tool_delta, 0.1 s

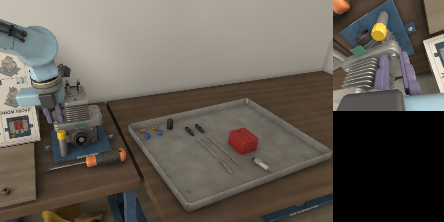R -266 403 690, 8 99 12, -99 10 -9, 17. Base. Camera 507, 1 48 88, 100 -3 0

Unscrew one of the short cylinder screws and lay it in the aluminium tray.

R499503500500500500483
